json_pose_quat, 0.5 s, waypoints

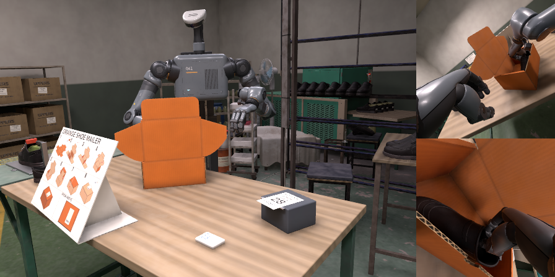R 517 -255 853, -3 -42 -91, 100 -4 -2, 0, tips 16 39 123, 24 53 124, 6 51 124, -13 48 121. L 478 100 966, 24 -24 -94, -68 64 -35, 30, tips 17 -24 123, 26 -70 124, 6 -70 124, -15 -70 121. Base. Camera 1891 -252 1239, -97 15 -21, 16 99 -4
{"right": {"position": [0.517, -0.255, 0.853], "rotation": [0.144, 0.701, 0.680, -0.162], "gripper": 0.000, "thumb": [0.016, 0.039, 0.123], "index": [0.024, 0.053, 0.124], "middle": [0.006, 0.051, 0.124], "ring": [-0.013, 0.048, 0.121]}, "left": {"position": [0.478, 0.100, 0.966], "rotation": [0.065, -0.390, 0.904, -0.163], "gripper": 0.030, "thumb": [0.017, -0.024, 0.123], "index": [0.026, -0.070, 0.124], "middle": [0.006, -0.070, 0.124], "ring": [-0.015, -0.070, 0.121]}, "base": [0.000, 0.000, 0.000]}

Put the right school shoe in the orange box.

{"right": {"position": [0.512, -0.254, 0.835], "rotation": [0.143, 0.701, 0.680, -0.160], "thumb": [0.021, 0.063, 0.113], "index": [0.023, 0.038, 0.117], "middle": [0.006, 0.041, 0.119], "ring": [-0.012, 0.048, 0.121]}, "left": {"ring": [-0.015, -0.069, 0.120]}}
